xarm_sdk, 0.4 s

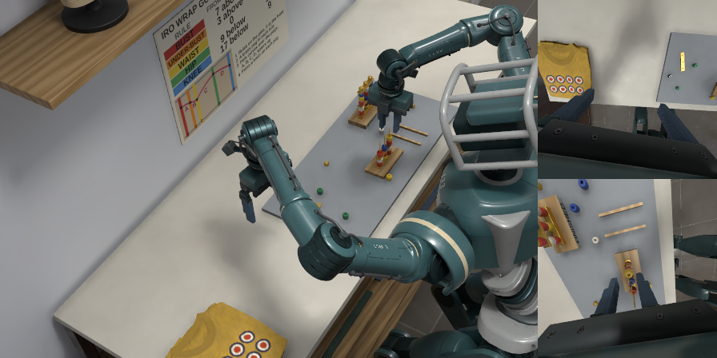R 423 -153 934, 1 0 -100, -99 -16 -1, 31. L 390 342 1087, 0 0 -100, 0 -100 0, 110. Base. Camera -439 1055 2289, 52 -46 -72, -73 -68 -10
right.set_servo_cartesian([423.5, -153.4, 933.7, -179.5, 0.0, -80.9])
right.set_gripper_position(237)
left.set_servo_cartesian([389.9, 342.3, 1086.9, 180.0, 0.0, 0.1])
left.set_gripper_position(850)
base.move(0.0, 0.0, 0.0)

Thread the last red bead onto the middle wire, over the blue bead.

right.set_servo_cartesian([473.3, -220.7, 972.0, -179.7, -0.5, -70.6])
left.set_servo_cartesian([390.0, 342.2, 1086.9, 180.0, 0.0, 0.1])
base.move(-0.1, -0.1, 0.0)
